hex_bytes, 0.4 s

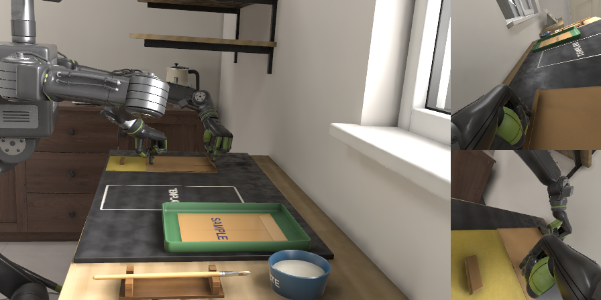R -207 383 1458, 13 98 14, 66 -19 73, 0, tips 21 44 80, 18 43 123, 6 43 74, -10 40 67, -22 39 60. L -15 377 1516, -5 96 -27, -67 17 72, 0, tips 21 -44 80, 17 -49 125, 6 -44 74, -10 -40 66, -22 -39 60. Base. Camera 413, 1 22 97, 100 -6 0

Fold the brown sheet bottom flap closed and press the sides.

8078027FF800800800FFF8008008007FF82180280080080080080080080080080088C8978A1800800800FFF80080080080C8197F9800800800800800800800800800800800800
